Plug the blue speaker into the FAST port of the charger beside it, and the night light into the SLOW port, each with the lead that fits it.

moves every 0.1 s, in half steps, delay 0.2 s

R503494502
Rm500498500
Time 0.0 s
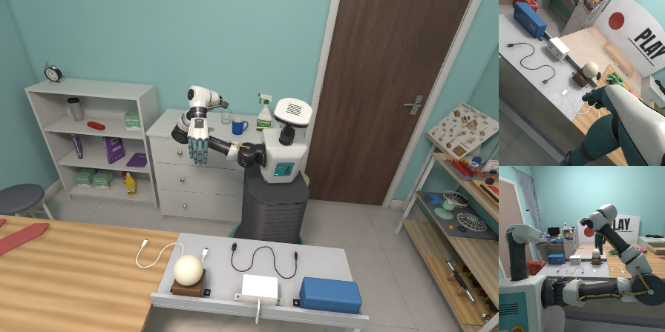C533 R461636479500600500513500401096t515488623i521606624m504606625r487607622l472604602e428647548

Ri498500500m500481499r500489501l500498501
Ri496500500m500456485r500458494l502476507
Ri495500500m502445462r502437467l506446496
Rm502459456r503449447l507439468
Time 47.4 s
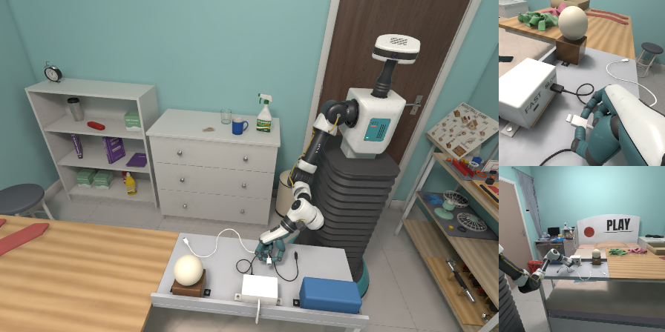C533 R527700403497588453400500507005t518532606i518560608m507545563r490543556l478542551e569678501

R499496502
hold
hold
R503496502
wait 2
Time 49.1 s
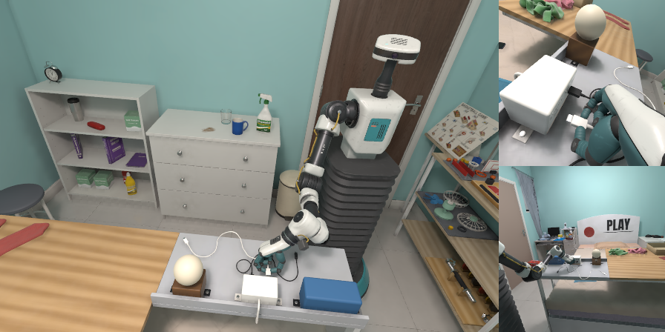C533 R526702392496595469400498507005t518532606i518560608m507545563r490543556l478542551e574671483

R502494501
hold
hold
hold
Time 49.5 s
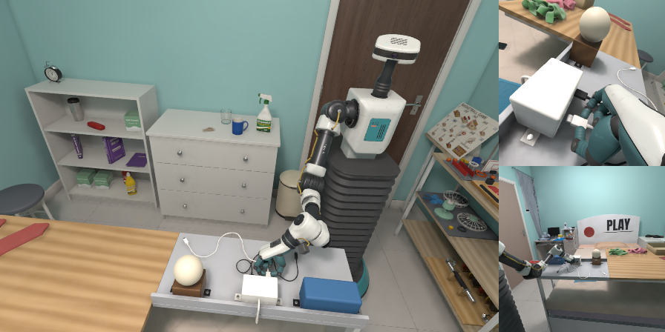C533 R526702390496595469400498507005t518532606i518560608m507545563r490543556l478542551e575670480

R501496498
R499498495
R500498493
R501496494
R503494495
R503494495500504500500
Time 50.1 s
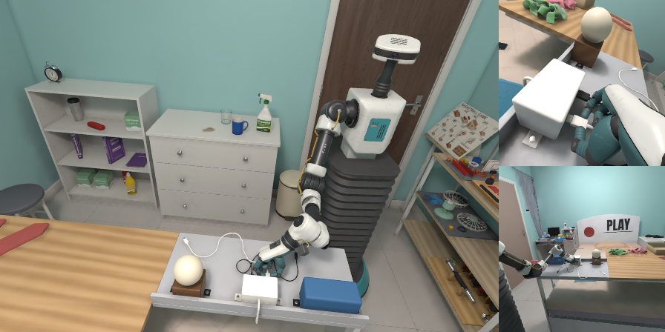C533 R526702388496595469400498507005t518532606i518560608m507545563r490543556l478542551e575669479

R502494492500508500500
R502496492500508500500t501505497i501493496
R503496495t502506497i502492496
R502496497499502502500t502507496i502490495
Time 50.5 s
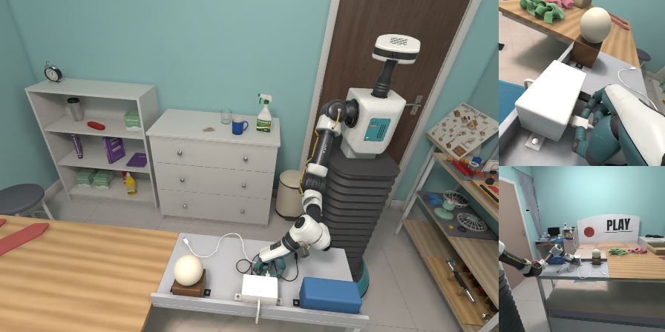C533 R526702387495595469401498511005t517533606i518560609m507545563r490543556l478542551e576668477

Rt502509496i502489494
Rt502510495i502488493
Rt503511495
Ri503487493
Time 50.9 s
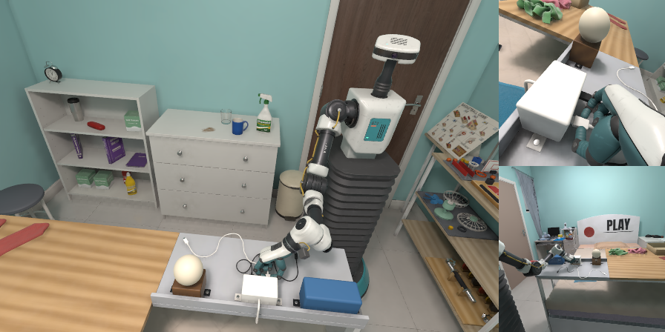C533 R526702387494595469401497512005t516533606i518560608m507545563r490543556l478542551e577667476

R502494497498502499500t504516491i504482489
R503494495498506499500t504520488i504479486
R503494490500508500500t504521487i504478485
R502494489500510500500t504521488
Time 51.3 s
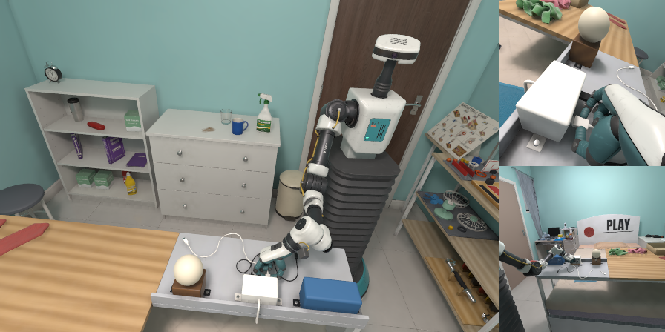C533 R526702387494595469401498513005t517533606i519560609m507545563r490543556l478542551e577667476

R502494489500510500500
R502494489500510500500i505479486
R503494488500510500500
R502494485498512499500t506519489i505480487
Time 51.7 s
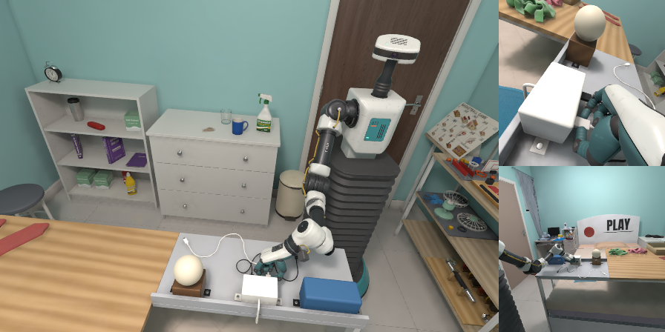C533 R526702386492595470402498519005t516533606i518560609m507545563r490543556l478542551e578665473

R503494488498514499500
R501492487499512502500
R500494488499508502500
R499494490i504481487
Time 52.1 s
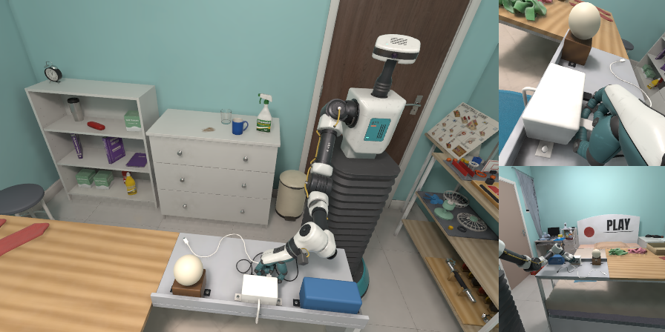C533 R526701384490595471404498529005t516533606i518560609m507545563r490543556l478542551e579662469

Rt505518490
R500492493
hold
hold
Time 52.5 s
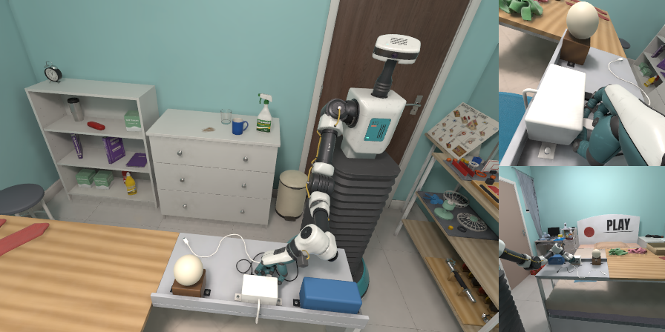C533 R526702384489595471405498531004t515533606i518560609m507545563r490543556l478542551e580660467

R499494497500486500500
R500496500500474500500
R501496503499466502500i504481488
R501494503499468502500t505517492
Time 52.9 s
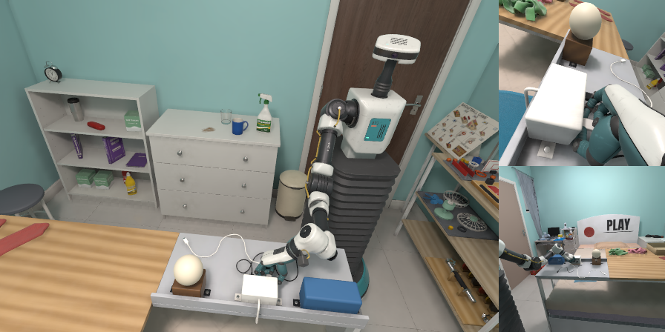C533 R526702384490595471403498525004t516533606i519560609m507545563r490543556l478542551e580661468

R503494502500478500500
Rt504513494i503486491
Ri503485491
Rt504514493i504484490
